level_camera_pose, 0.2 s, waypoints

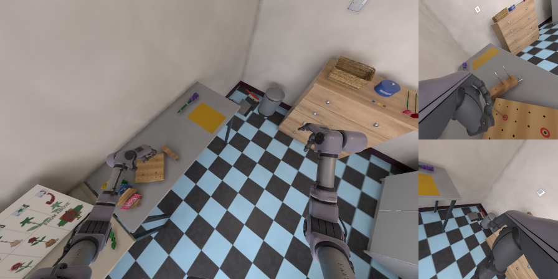R 476 629 312, 0 100 0, 13 0 99, 96, tips 15 -12 123, 26 105 124, 5 106 125, -16 106 122, -40 102 103. L -364 847 296, 7 100 3, -61 6 -79, 0, tips 15 -38 108, 21 -51 110, 5 -44 67, -12 -41 60, -27 -39 54. Base. Camera 1748, 0 90 44, 100 0 0
R619657328500600500513500599096t500500500i500500500m500500500r500500500l500500500 L409712324507600503439506421000t500500500i500500500m500500500r500500500l500500500 B500500500

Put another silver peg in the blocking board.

Lt501497499i500503498r500501500
